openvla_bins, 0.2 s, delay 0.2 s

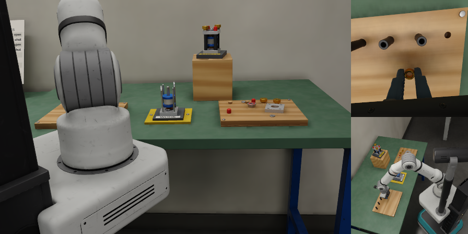R -290 -51 1204, 4 94 33, 100 -1 -9, 17. Base. Camera 383, -4 -94 -33

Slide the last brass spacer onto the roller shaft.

164 114 117 128 128 128 1 128 128 128
